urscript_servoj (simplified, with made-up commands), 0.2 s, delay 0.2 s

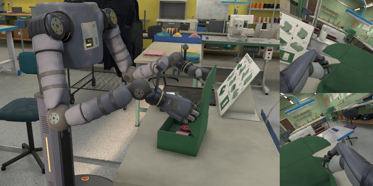R joints 17 19 -11 105 26 -51 68, 632 -149 203, 42 75 -51, 87 -49 0, 0, tips 15 38 124, 21 50 126, 5 51 125, -13 51 121, -28 50 110. L joints 16 17 -10 106 25 -52 67, 629 153 205, 44 -74 -51, -86 -51 0, 0, tips 15 -40 124, 21 -53 125, 4 -53 125, -13 -53 123, -27 -51 109. Torso joints 760. Base. Camera 769 -1063 591, -34 88 -34, 93 37 2
right: servoj([0.2961, 0.3235, -0.2001, 1.8322, 0.4526, -0.8887, 1.1908])
right: rq_move(255)
right: set_thumb([0.015, 0.038, 0.124])
right: set_index([0.021, 0.050, 0.126])
right: set_middle([0.005, 0.051, 0.125])
right: set_ring([-0.013, 0.051, 0.121])
right: set_little([-0.028, 0.050, 0.110])
left: servoj([0.2783, 0.3013, -0.1678, 1.8487, 0.4380, -0.9026, 1.1752])
left: rq_move(255)
left: set_thumb([0.015, -0.040, 0.124])
left: set_index([0.021, -0.053, 0.125])
left: set_middle([0.004, -0.053, 0.125])
left: set_ring([-0.013, -0.053, 0.123])
left: set_little([-0.027, -0.051, 0.109])
set_torso([0.760])
set_base([0.000, 0.000, 0.0000])

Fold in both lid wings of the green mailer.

right: servoj([0.3335, 0.2170, -0.3041, 1.9261, 0.0103, -1.1903, 1.4383])
right: rq_move(254)
right: set_thumb([0.017, 0.055, 0.117])
right: set_index([0.020, 0.039, 0.121])
right: set_middle([0.005, 0.047, 0.123])
right: set_ring([-0.012, 0.050, 0.121])
right: set_little([-0.027, 0.048, 0.109])
left: servoj([0.3196, 0.1987, -0.2793, 1.9414, -0.0067, -1.2079, 1.4230])
left: set_thumb([0.017, -0.055, 0.118])
left: set_index([0.020, -0.044, 0.121])
left: set_middle([0.004, -0.049, 0.123])
left: set_ring([-0.013, -0.049, 0.120])
left: set_little([-0.027, -0.050, 0.109])
set_base([0.000, 0.000, 0.0001])
